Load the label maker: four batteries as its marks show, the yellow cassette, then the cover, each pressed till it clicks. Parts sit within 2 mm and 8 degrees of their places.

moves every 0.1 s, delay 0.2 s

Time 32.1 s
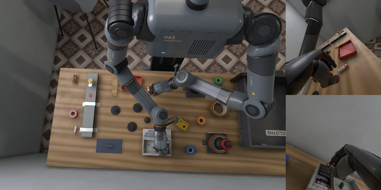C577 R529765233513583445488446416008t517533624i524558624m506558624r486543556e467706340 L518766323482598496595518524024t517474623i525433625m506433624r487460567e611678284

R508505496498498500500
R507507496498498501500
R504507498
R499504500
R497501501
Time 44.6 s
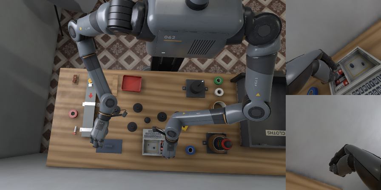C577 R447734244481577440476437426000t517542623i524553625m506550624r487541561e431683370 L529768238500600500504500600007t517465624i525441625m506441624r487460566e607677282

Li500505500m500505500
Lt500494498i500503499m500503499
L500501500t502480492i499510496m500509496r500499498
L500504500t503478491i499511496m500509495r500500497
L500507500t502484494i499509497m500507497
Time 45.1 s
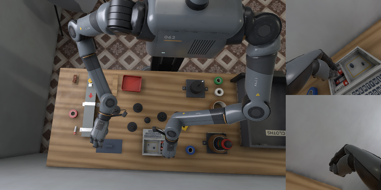C577 R447734244481577440476437426000t517542623i524553625m506550624r487541561e431683370 L529769238500600500504500600000t517458624i524447625m506448624r487460566e607677282

L500510500t501493497i500505498m500502499r500500497
L500513501t500499499i500501499m500499500r500500497
L500516501t501494498i500504499m500501500
L501517501m500500501r500499499
L501516502r500499501
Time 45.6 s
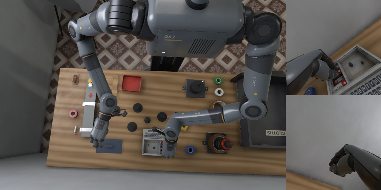C577 R447734244480577440476437427000t517542623i524553625m506550624r487541561e431683370 L528772238500600500504500600000t516458623i524447625m506451622r487460562e606679283

hold
Lr500500502
L502516501
R498502498500501500500m500501500 L502514501
R489508504497506499500t500498500i500502500m500505501r500500501 L502501501e504497498
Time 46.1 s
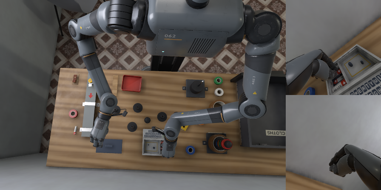C577 R448734244480577440476437427000t517542623i524553625m506550624r487541561e431683370 L528772238500600499504501600000t516458623i524448625m506451622r487459563e605679284

R480516511494513496500t500489500i501509500m500512501r500499503 L503486502501500501500t501493498i500503499r500500501e511490495
R471524518492522491500t500483500i501513500m500516501r500499505 L508475507497501502500t501503500i500495500m500492502e523488497
R467527523492529486500i501512500m500513500 L513470514492503504500t500520501i502481501m500479502r500501503e531489503
R467528525494532483500 L519477520487505506500t500532500i503472500m500471501r500501503e535494510
R468526523497533481500 L521484522485507506500t500530500m500474500e535496514
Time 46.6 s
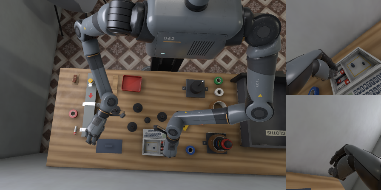C577 R437742249473574439453434441015t517531623i525563625m506563625r487540565e436687373 L530765240498600497505503600000t517458623i524445625m506446624r487459564e610676282

R469526519501533479500 L522491523485508506500t500518499i501485499e533498517
R469525517505532478500 L523494524485508505500e531498518
R469524517509531478500t500501501m500499500 L525497526485510504500e529497518
R470524517511530479500 L527498529485511503500e527495518
R474521515513526482500i500499500 L531500534487513501500e526491517
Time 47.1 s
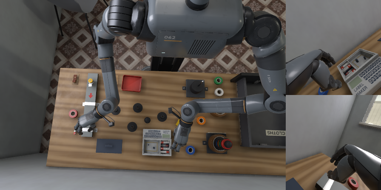C577 R420756261472585457409461484026t517525623i525568625m506568625r487540566e452698373 L542758251486595471517531594057t517490623i527417625m506416625r487460567e628674289

R478518513513520486500 L534503536489514498500e525488515
R485512508509513490500 L536507537494514495500e523484512
R491506504505507495500 L536510536499513493500
R495502502503503498500 L532512531503512493500
L526513526506509493500
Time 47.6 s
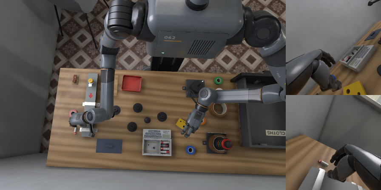C577 R409765268485597482402487514024t517526624i525567625m506567625r487540566e458703362 L559759268480589459539546580058t517490623i527416625m506416625r487460567e642668298

R499500500 L517511516506505494500
L509508508504503497500
R499501500 L504504503
L501501501
hold
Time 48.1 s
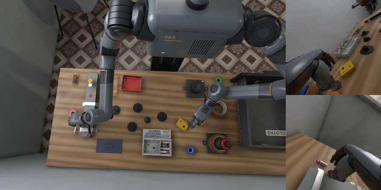C577 R408766268485598484402488516024t517526624i525567624m506567625r487540566e458703360 L569764278484593468552536577058t517490623i527416625m506416625r487460567e648662301

hold
R492501492504500496500
R483503484508500492500
R479505479510499491500
R479507481509499491500
R485509487506499494500
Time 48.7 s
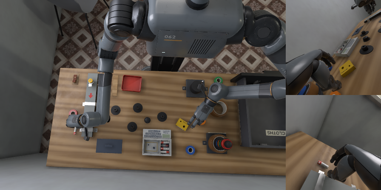C577 R404766266491599490401492515024t517526624i525567624m506567625r487540566e456703354 L570764279484593468552536577058t517490623i527416625m506416625r487460567e648662301

R493511495503500497500
R498513499
R500514500t500503500i500498500m500497500
R501515500t500506500i500496500m500495500
R500514500i500496500m500495500 L500500500500500499500
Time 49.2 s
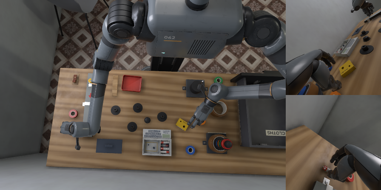C577 R398772260500600500401500513024t517527624i525567624m506567625r487540566e452702341 L569764279484593468552536577058t517490623i527416625m506416625r487460567e648662301

R500508500t500505500i500495500m500495500 L500500500
Rt500505500i500495500m500495500
Rt501506500i500495500m500495500
Rt500501500i500495500m500499500
Rt501508497i500497499m500497498
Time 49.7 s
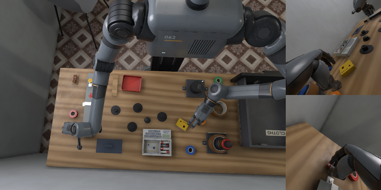C577 R398777260500600499401500513012t516532624i525561625m506560625r487540566e453702339 L570764279485593468553535577058t517490623i527416625m506416625r487460567e648662301

Rt502516494i500494497m500494496r500500497
Rt503523492i499492497m500491496
Rt503521493i499492497r500500497
Ri499491497r500500497
Rt502519493m500491496r500500497
